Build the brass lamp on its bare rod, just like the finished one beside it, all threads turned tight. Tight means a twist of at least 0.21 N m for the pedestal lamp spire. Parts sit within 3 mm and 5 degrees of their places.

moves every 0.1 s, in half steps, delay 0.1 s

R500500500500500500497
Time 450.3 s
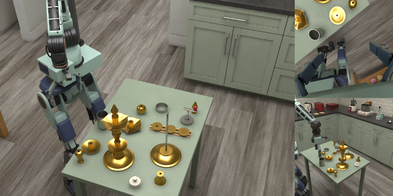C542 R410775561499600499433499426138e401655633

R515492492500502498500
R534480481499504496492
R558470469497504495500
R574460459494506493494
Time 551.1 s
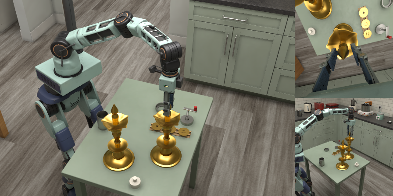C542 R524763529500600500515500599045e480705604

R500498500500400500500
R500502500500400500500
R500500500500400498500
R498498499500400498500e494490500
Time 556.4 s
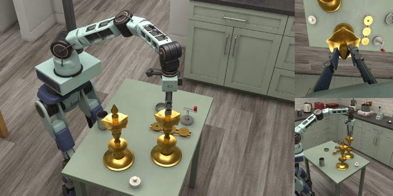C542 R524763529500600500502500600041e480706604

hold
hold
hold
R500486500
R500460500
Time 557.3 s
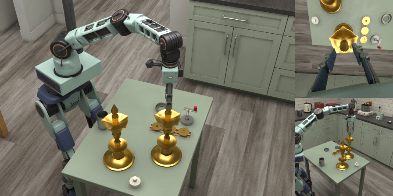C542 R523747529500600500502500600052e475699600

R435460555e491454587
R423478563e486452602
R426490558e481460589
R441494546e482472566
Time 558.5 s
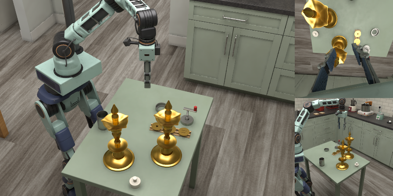C542 R502738546500600500502500600052e470687625

hold
hold
hold
hold
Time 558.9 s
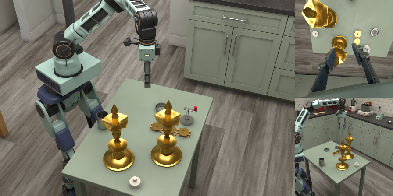C542 R502738546500600500502500600052e470687625

hold
hold
hold
hold
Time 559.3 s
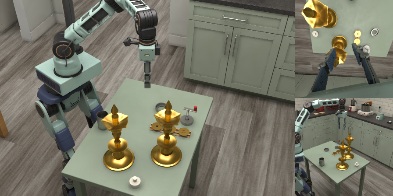C542 R502738546500600500502500600052e470687625

done
